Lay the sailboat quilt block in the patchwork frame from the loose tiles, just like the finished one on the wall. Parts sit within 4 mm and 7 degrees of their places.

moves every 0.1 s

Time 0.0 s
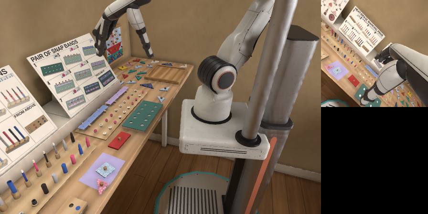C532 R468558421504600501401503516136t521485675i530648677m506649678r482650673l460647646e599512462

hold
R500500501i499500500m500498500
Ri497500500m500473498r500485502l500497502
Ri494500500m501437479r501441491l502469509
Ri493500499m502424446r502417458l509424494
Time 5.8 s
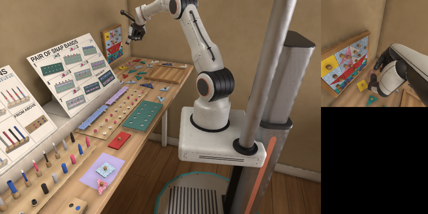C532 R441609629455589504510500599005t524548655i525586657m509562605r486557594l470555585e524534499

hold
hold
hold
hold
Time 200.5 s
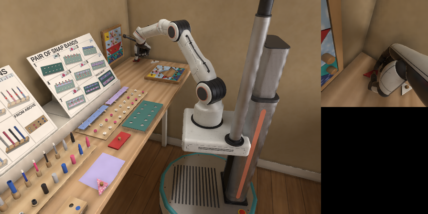C532 R452656671477597507526499597004t524548655i525586657m509561605r486557594l470556585e524571546

R501504500
hold
R501500499t500499500
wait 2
Rt500504501i501494500
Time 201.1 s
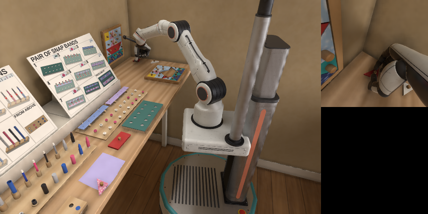C532 R452657671477597507526499597004t524548654i525586657m509561605r486557594l470556585e524572546

hold
Ri501494500
Rt500499500i500499499
Rt500500499i500497498m500501499r500500498l500500499
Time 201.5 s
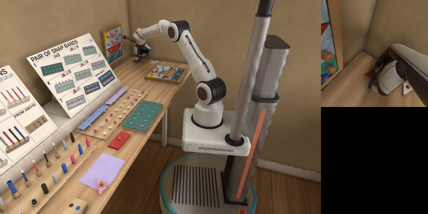C532 R452657671477597507526499597000t525551654i526582657m509561605r486557594l470556585e524572546

Rm500500496r500500496l500500497
Rr500500496l500500496
Rm500500496r500501496l501501497
hold
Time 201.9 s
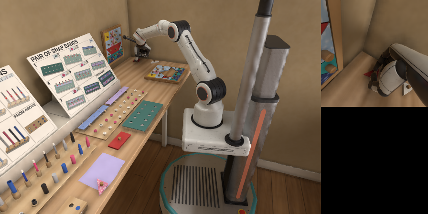C532 R452657671477597507526499597000t525551654i526581657m509562600r486558589l470556580e524572546

R501496499
R501490499
R502482498500501501500m500500499r500500499l500500499
R504474496500503501500
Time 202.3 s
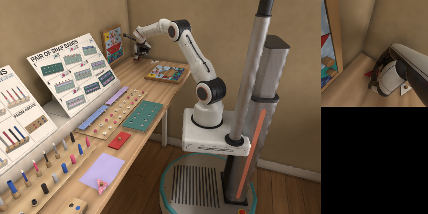C532 R452653671476597507527500596000t525550654i526581657m509562599r486558588l470557580e525571545

R510473491500507500500
R518476484499513500500
R527484476498521500500
R536492468497528501500
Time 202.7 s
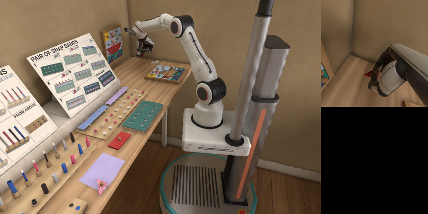C532 R462644664477597511549501587000t525550654i526581657m510562599r486558588l470557579e527564539

R542497464496532501500
R546499463496535501500
R546500462496535500500
R546501460496536500500
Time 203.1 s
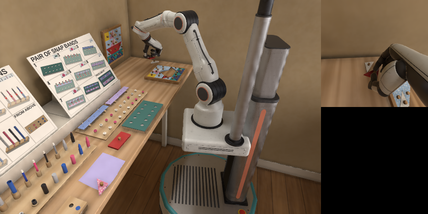C532 R484644649481596519586507551000t525550654i526580657m510562599r486558588l470557579e531557531

R546501461497536501500
R546502462497535502500
R546501462497535502500
R547500460497536502500
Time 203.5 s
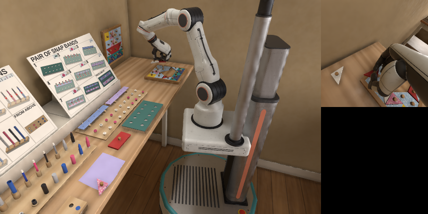C532 R506644633487596525599513501000t525550654i526580656m510562599r486558588l470557579e536553527

R543500462497534501500
R537500467498529501500
R528503476498522501500
R520509483498516500500
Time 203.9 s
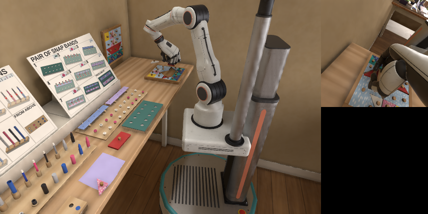C532 R522645620494596528592516463000t525550654i526580656m510562599r486558588l470557579e541550523

R511513490498510500500
R505514495
R502510498
hold
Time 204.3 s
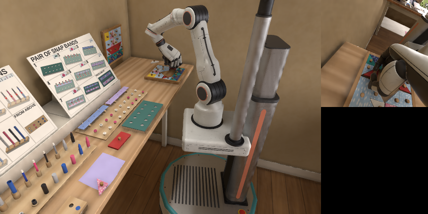C532 R524650618496596527589515458000t525550654i526580656m510562599r486558588l470557579e541551525

R500500499
hold
hold
R500500500500501500500
R499501500500502500500
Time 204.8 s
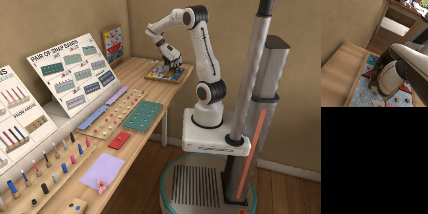C532 R524651618496596527589515457000t525550654i526580656m510562599r486558588l470557579e541551525

R500503500
R501505500
R503504499
R503502498500500499500
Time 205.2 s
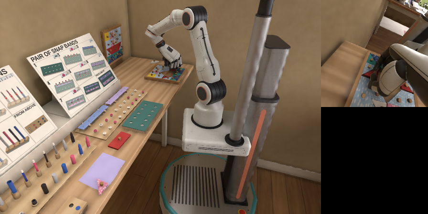C532 R525653618497596527588515456000t525550654i526580656m510562599r486558588l470557579e540551526

R501501499499500495500
R498502500497500491500
R497503503496500490500
R498503506497500491500
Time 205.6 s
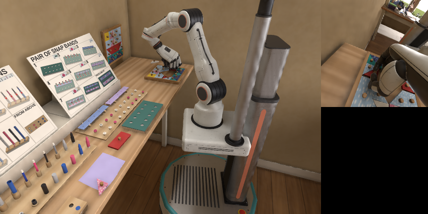C532 R525653619508597522590502456000t525550654i526580656m510562599r486558588l470557579e536555531

R499503504
R500502500500500498500
R501500499
hold
hold
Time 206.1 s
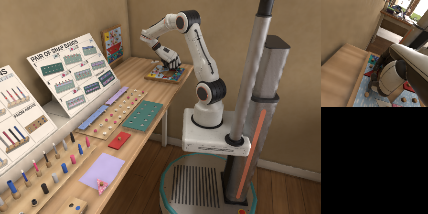C532 R525654619512597522590499456000t525550654i526580656m510562599r486558588l470557579e534557533

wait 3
R501499499
hold
hold
Rt500502499i500499500
hold
Rt500501500
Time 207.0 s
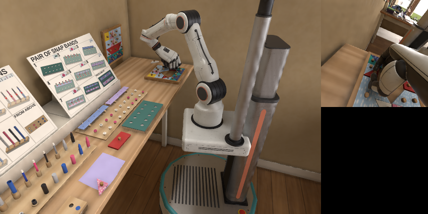C532 R525654619512597522590499456000t525551654i526581657m510562599r486558588l470557579e534557533

Rt500499500i500500499
Rt500498500i500501499
Rt500497500i500502500
Ri499503500
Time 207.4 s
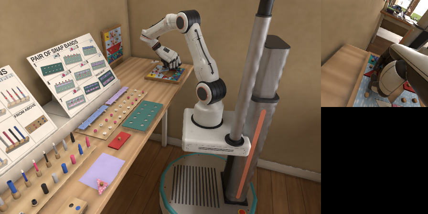C532 R525654619512597522590499456002t524549654i526582656m510562599r486558588l470557579e534557533

Ri499503500m500500501r500500501l500500501
Rm500500503r500500503l500500502
Rl500500502
R501494499i500501500m499500503r500500503l500500502
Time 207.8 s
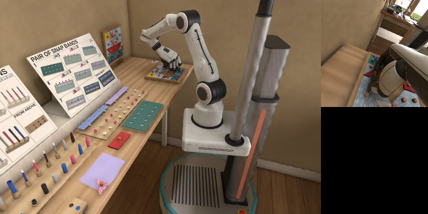C532 R525654619512597522590499456005t524547654i525585656m510562601r486558590l469557581e534557533

R500488500t500501500m499500503r500500503l501500502
R497482504500498500500m499500503
R493481509500496500500l501499501
R487485517500492500500l500499501
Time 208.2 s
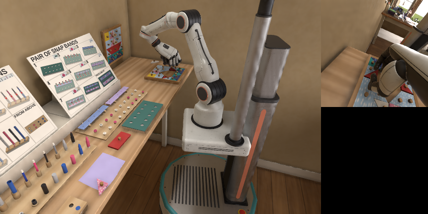C532 R523647622511597522591499459004t525548654i525586657m509561604r486557593l470556583e534557532

R483492524500489500500l500499501
R477497531500486500500m500500501r500500501
R472498535501484500500
R470499537501482500500
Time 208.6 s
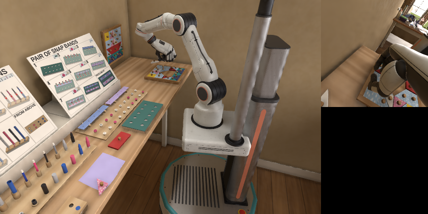C532 R513645635507597523597499477004t525548654i525586657m509561605r486557594l469555584e529562537

R470499537501481501500m500501501
R471499537501482501500
R472499536502482501500
R475500532502484501500
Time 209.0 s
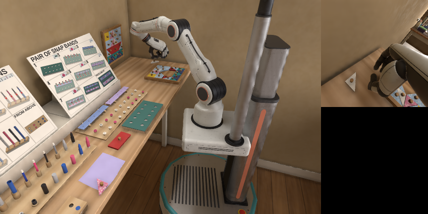C532 R499646652501597523600498503004t525548654i525586657m509562605r486557594l469555584e523570544

R480500526502487501500
R486503518502491501500
R491505510502494501500
R496503504
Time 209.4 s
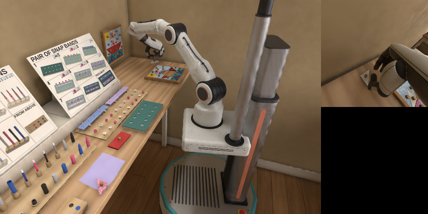C532 R492647661497597523598498517004t525548654i525586657m509562606r486557594l470555584e520575547

R499500500
hold
hold
R500503503
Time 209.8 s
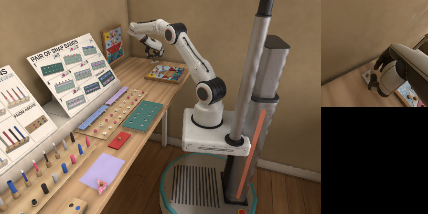C532 R491648661497597524598499518004t525548654i525586657m509562606r486557594l470555584e520575547

R499507507
R498510509
R498510508
R499512505
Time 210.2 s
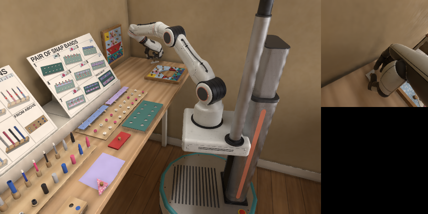C532 R490652665497597524598499518004t525548654i525586657m509562606r486557594l470555584e519580550

R500512503
R501510501
R501506500
R501502499
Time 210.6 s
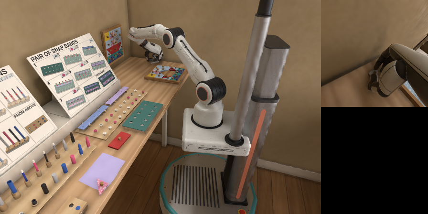C532 R490657666497597524598499518004t525548654i525586657m509562606r486557594l470555584e518582551

hold
hold
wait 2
R500500499t500504500i500495500
R500500498
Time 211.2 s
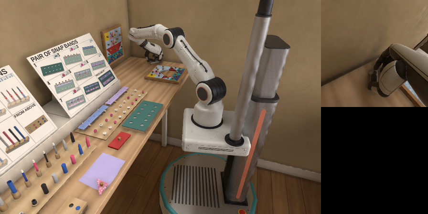C532 R490657666497597524598499518003t525549654i525585657m509562606r486557594l470555584e518582551

Rt500504501i501495500
Rt500503501i501495500
Rt499499500i500498499m500500499r500500499
Rt500499499m500500496r500500497l501500498
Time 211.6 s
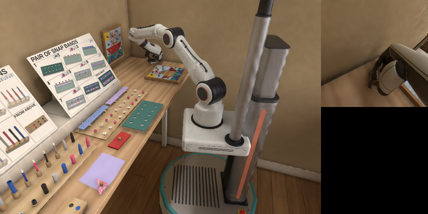C532 R490657666496597524598499518000t525552655i526581658m509562605r486557594l470555584e518581551

Rm500500496r500500496l501501497
R501500499t500501500i500497499m500500496r500500496l501501497
R501498499m500500497r500501497l500501497
R501493499
